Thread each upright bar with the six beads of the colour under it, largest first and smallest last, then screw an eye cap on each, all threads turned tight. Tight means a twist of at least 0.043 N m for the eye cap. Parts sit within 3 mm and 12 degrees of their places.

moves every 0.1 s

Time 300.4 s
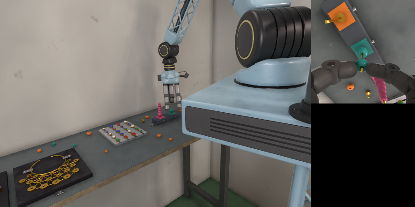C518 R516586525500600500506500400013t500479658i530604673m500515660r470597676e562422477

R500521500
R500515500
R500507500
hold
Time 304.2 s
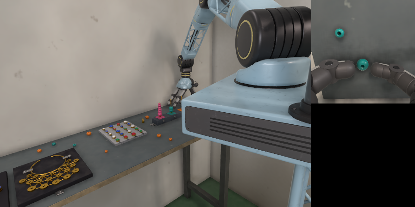C518 R545608582500600500416500445021t500476658i530625657m500521660r470625657e567460500

Rt500503500m500495500
Rt500503500m500495500
Rt500504500m500495500
Rt500504500m500495500
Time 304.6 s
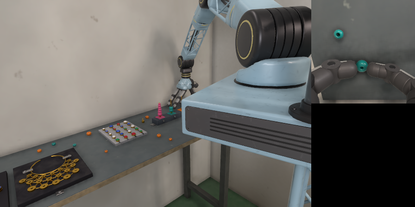C518 R545609582500600500416500445012t500479659i530625657m500515661r470625657e567460500

Rt500500499m500499499
Rt500501498i500497502m500496497r500497503
R500496500t500502497i500493506m500495496r500493506
R500487500t500503498i500493506m500495497
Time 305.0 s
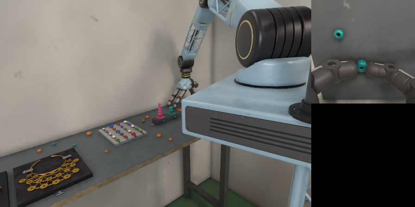C518 R545609582500600500416500445011t500480658i530622659m500514660r470623659e567460500

R498472497t500504498i500492506m500494498r500492506
R494458490i500492506r500492506
R489452480i500492506r500492506
R484453472i500492505r500492505
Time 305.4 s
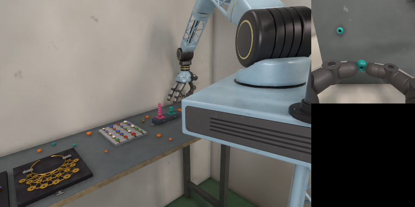C518 R543594578500600501416500445011t500480658i530613667m500514660r470613666e567447494

R480459465499494500500i500492505r500492505
R478465460499484500500i500492505m500494497r500492505
R477471457499475499500i500492505r500492505
R475475455499469499500i500492504r500492504
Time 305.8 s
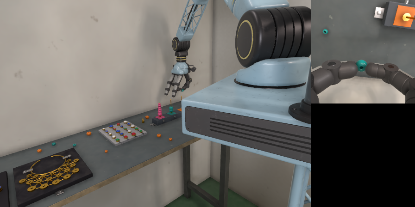C518 R535579562500600501428501431011t500480658i530603673m500513660r470604672e566430484

R473479453499467500500
R473482452499466500500
R474485451499466500500i500496501r500496502
R472489450499466500500
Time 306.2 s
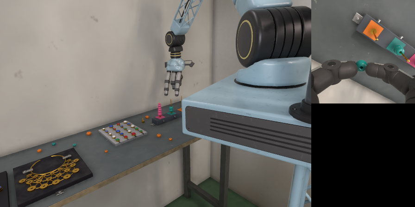C518 R526572543500600501467501406011t500480658i530597675m500513660r470597675e567418475

R475495454499471500500
R479500461499477500500
R484504473499484500500
R490508483499490500500
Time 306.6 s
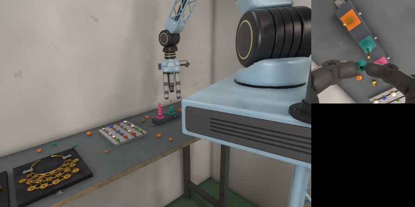C518 R518571528500600501499501400011t500480658i530594676m500513660r470595677e566413470

R495507492500495500500
R499505497
hold
R500500500
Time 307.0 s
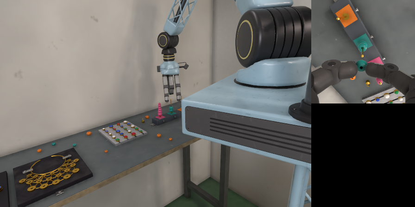C518 R516573525500600501506501400011t500480658i530594676m500513660r470595677e565414470

hold
R500501500
R500507499
R501514499
